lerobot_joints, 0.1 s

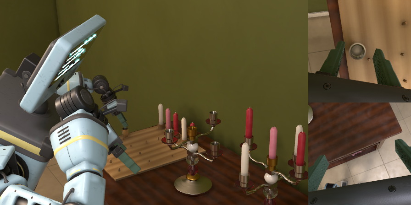R joints 123 45 -43 136 -87 110 -114, 401 -179 355, 54 20 -82, 34 -94 0, 110. L joints 134 119 -105 106 -96 63 -2, 324 667 84, 43 8 -90, 18 -98 0, 47. Torso joints 350. Base. Camera 493 -1256 928, -2 93 -37, 100 0 -4
{"right_j1.pos": 123.2, "right_j2.pos": 45.4, "right_j3.pos": -42.7, "right_j4.pos": 135.8, "right_j5.pos": -87.1, "right_j6.pos": 110.3, "right_j7.pos": -114.1, "right_grip.pos": 100, "left_j1.pos": 133.6, "left_j2.pos": 119.1, "left_j3.pos": -104.7, "left_j4.pos": 105.9, "left_j5.pos": -95.8, "left_j6.pos": 62.5, "left_j7.pos": -2.4, "left_grip.pos": 43, "t1.pos": 350.4, "forward.pos": 0.0, "left.pos": 0.0, "turn_left.pos": 0.0}

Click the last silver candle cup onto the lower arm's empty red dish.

{"right_j1.pos": 123.2, "right_j2.pos": 45.3, "right_j3.pos": -42.8, "right_j4.pos": 135.8, "right_j5.pos": -87.2, "right_j6.pos": 110.3, "right_j7.pos": -114.1, "right_grip.pos": 100, "left_j1.pos": 133.4, "left_j2.pos": 118.8, "left_j3.pos": -105.6, "left_j4.pos": 105.6, "left_j5.pos": -96.0, "left_j6.pos": 61.4, "left_j7.pos": -2.4, "left_grip.pos": 43, "t1.pos": 350.4, "forward.pos": -0.1, "left.pos": -0.1, "turn_left.pos": 0.0}
